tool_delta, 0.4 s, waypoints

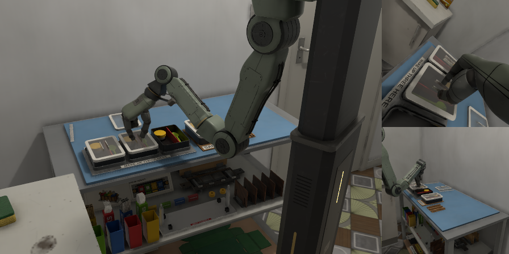R -207 696 1312, -6 99 11, -93 -1 -38, 10, tips 19 31 149, 22 68 151, 8 54 76, -14 52 68. Base. Camera 1599, 0 45 89, 100 -1 0

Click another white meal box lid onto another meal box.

R503499521501501500490t502515497i502488496m500500500r500500500
